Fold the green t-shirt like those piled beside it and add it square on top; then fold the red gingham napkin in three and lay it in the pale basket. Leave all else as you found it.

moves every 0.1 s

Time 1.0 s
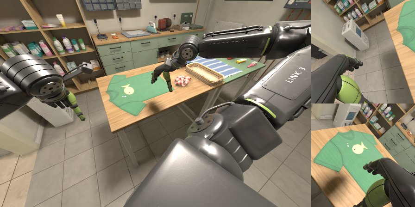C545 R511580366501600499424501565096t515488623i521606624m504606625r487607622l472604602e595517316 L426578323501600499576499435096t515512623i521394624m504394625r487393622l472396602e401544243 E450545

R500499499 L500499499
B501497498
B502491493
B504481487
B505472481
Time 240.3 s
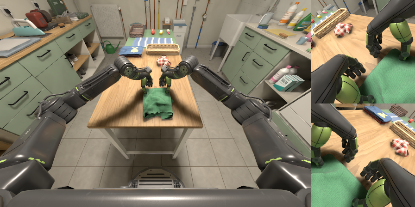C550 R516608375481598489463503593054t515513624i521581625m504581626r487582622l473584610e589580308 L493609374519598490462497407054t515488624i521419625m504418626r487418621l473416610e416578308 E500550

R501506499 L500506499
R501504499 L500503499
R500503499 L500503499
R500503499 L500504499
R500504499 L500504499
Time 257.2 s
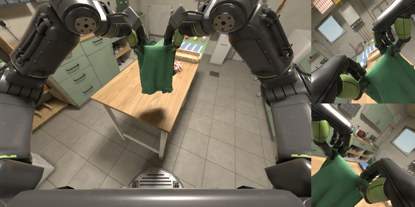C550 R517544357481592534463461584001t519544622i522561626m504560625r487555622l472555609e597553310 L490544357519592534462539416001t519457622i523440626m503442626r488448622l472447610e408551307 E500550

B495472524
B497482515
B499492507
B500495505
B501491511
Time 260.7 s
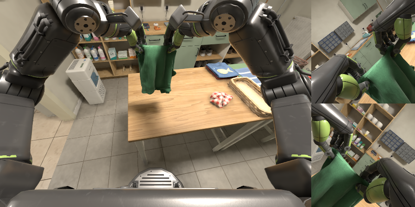C550 R518544356481592534463461584000t522544622i523561626m504558625r487553621l472555609e598553309 L490544356520592535462540416001t518457622i523440626m503442626r488448622l472447610e408551308 E500550

B507452506
B507448506
B508445507
B509442507
B509440508
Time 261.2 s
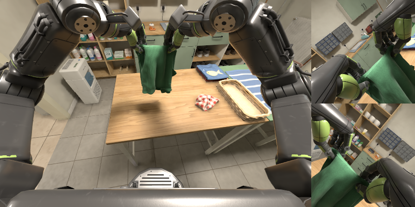C550 R518544356481592534463461584000t522544622i523561626m504558625r487553621l472555609e597553309 L490544356519592535462540416001t518457622i523440626m503442626r488448622l472447610e408551308 E500550

B509437508
B510435508
B510434508
B510432508
B510432508
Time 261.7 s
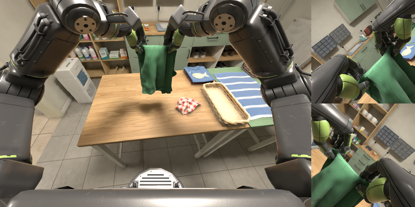C550 R518544356481592534463461584000t522544622i523561626m504558625r487553621l472555609e597553309 L490544356519592534462539416001t518457622i523440626m503442626r488448622l472447610e407551308 E500550

B510433508
B510433508
B510433508
B510434509
B509436508
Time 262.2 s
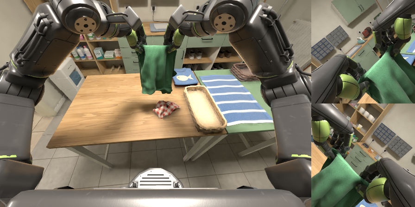C550 R518544356481592534463461584000t522544622i523561626m504558625r487553621l472555609e597553309 L490544356519592534462539416001t518457622i523440626m503442626r488448622l472447610e407551308 E500550

B509438508
B509441507
B508444507
B508446507
B507450506
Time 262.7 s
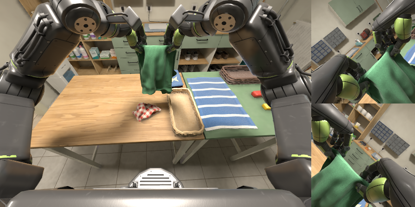C550 R518544356481592534463461584000t522544622i523561626m504558625r487553621l472555609e597553309 L490544356519592534462539416001t518457622i523440626m503442626r488448622l472447610e407551308 E500550

B507453505
B506457505
B506462505
B505467504
B504472504
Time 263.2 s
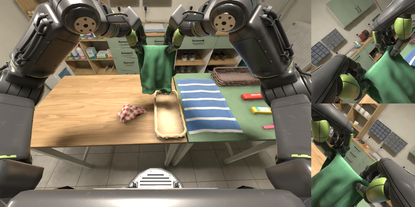C550 R517544356481592534463461584000t522544622i523561626m504558625r487553621l472555609e596553309 L490544356519592535462539416001t518457622i523440626m503442626r488448622l472447610e407551308 E500550

B503477503
B502483502
B502488501
B501493501
hold
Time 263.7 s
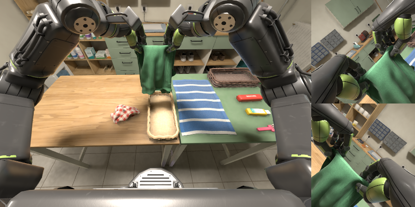C550 R517544356481592534463461584000t522544622i523561626m504558625r487553621l472555609e596553309 L490544356519592535462539416001t518457622i523440626m503442626r488448622l472447610e407551308 E500550

hold
hold
hold
hold
hold
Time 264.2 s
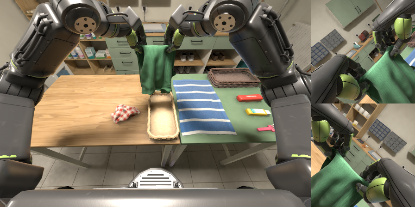C550 R518544356481592534463461584000t522544622i523561626m504558625r487553621l472555609e597553309 L490544356519592534462539416001t518457622i523440626m503442626r488448622l472447610e407551308 E500550

hold
hold
hold
hold
hold
B503501501
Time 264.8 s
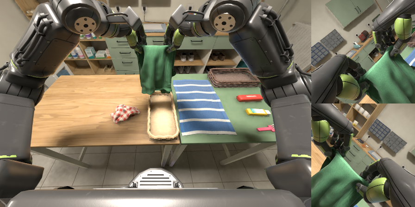C550 R518544356481592534463461584000t522544622i523561626m504558625r487553621l472555609e597553309 L490544356519592534462539416001t518457622i523440626m503442626r488448622l472447610e407551308 E500550

B511502504
B517504507
B515503506
hold
hold
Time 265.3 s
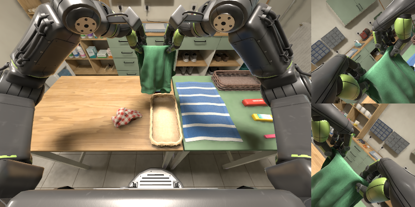C550 R518544356481592533463462585000t522544622i523561626m504558625r487553621l472555609e598553307 L490545356519592534462539416001t518457622i523440626m503442626r488448622l472447610e408551306 E500550

hold
hold
hold
hold
hold
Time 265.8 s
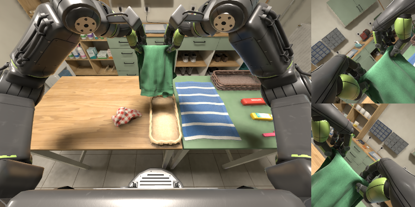C550 R518544357481592534463461585000t522544622i523561626m504558625r487553621l472555609e597553309 L490544357519592534462539416001t518457622i523440626m503442626r488448622l472447610e407551308 E500550

hold
hold
hold
R500499499 L500499499
hold
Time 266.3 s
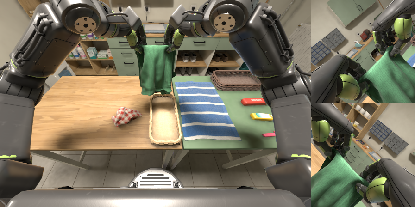C550 R518544356481592534463461584000t522544622i523561626m504558625r487553621l472555609e597553309 L490544356519592535462539416001t518457622i523440626m503442626r488448622l472447610e407551308 E500550

R500500502 L500500502
R500500506501500500500 L500500506501500500500
R500500512502500500500 L500500512502500500500
R500501518503500500500 L500500518503500500500
R500502522504499500500 L499502522504500500500
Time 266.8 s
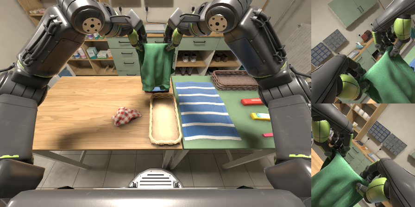C550 R517544362481591536463459583000t522544622i523561626m504558625r487553621l472555609e596554310 L490545362519591537462541417001t518457622i523440626m503442626r488448622l472447610e408552309 E500550

R500502524505499500500i496478491 L499502525505499500500
R500502525505500500500 L500502525505499500500
R501502526505500500500 L500502525504500500500
R501502526505500500500 L499502526504500500500
R500503526505500500500 L499502526505500500500
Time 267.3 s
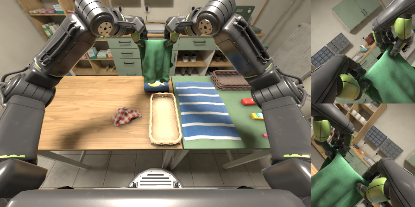C550 R517546378481588544462452579000t520545622i517561626m504557625r487553621l472555609e594557311 L490547379519588544462548421001t518457622i523440627m503442626r488448622l472447610e411555310 E500550

R500503526505500500500 L499503526505500500500
R501503525504500500500 L499503526504499499500
R501503525504500500500 L499503525504499499500
R500503526505500501500 L499503525505500500500
R500504526505500501500 L499503526505500500500e507502503
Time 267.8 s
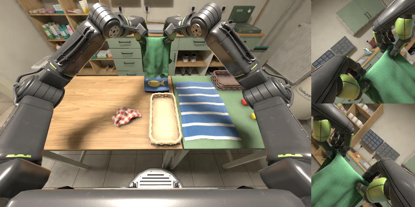C550 R517548392480584550462446575000t520545621i517562626m504557625r487553621l472555609e590560312 L490549392519584550463554425001t518457622i523439627m503442626r488448622l472447610e415558312 E500550

R501504525505501500500 L499504526505499500500e507500503
R500503525505501500500 L499503525505499500500e510503504
R500503525504500500500 L498503525504500500500e512502505
R500504525504500500500 L498503526504500500500
R500505525505500500500 L499504526505500500500
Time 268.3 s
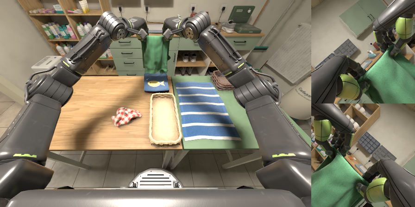C550 R517551409480580557462440570000t520545621i517562626m504557625r487553621l472555609e584561314 L490552409519580557463560429001t518457622i523439627m503442626r488448622l472447610e421559314 E500550

R500506526505500500500 L498505525505500500500
R500505526504501500500 L498505525504500500500
R499504525504501501500 L498505526504499500500
R500504524505500501500 L498505526505499499500
R501504523505500500500 L498505524505500499500
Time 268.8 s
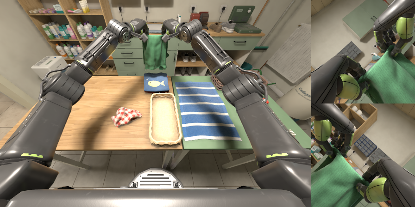C550 R517555424480575563462435565000t520545621i517562626m504557625r487553621l472555609e575561317 L490556424519575563463565434001t518457622i523439627m503442626r488448622l472447610e429559317 E500550

R500504522504501500500 L498504521504500500500
R499503517503501500500 L498502517503500500500
R500502512502500500500 L499501512
R501499506 L499500507502500500500
R501498501
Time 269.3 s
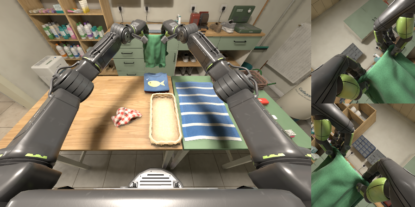C550 R516557432480573566462433563000t520546621i517562626m504557625r487553621l472555609e566558318 L489558432519572566462568437001t518457622i523439627m503442626r488448622l472447610e438557318 E500550

hold
hold
hold
hold
hold
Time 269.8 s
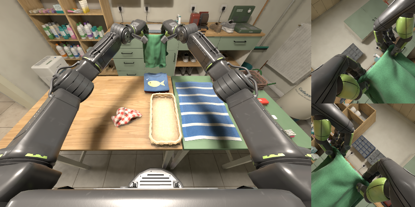C550 R516557432480573566462432563000t520546621i517562626m504557625r487553621l472555609e566557318 L489558432519572566462568437001t518457622i523439627m503442626r488448622l472447610e438557318 E500550

hold
hold
hold
R501502499501501500500 L499502499
R501506501 L499506501
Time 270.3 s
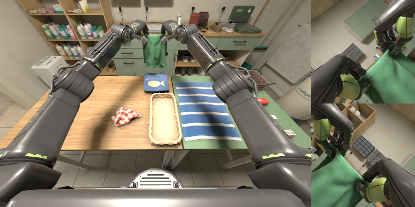C550 R516558432481572566462432563000t520546621i517562626m504557625r487553621l472555609e565558318 L489559432519572566462568437001t518457622i523439627m503442626r488448622l472447610e438557318 E500550

R500510502 L500510502
R500511502 L499512502
R500512500 L499513500
R500512497 L499513497
R500512492500500500500 L499512492500499500500
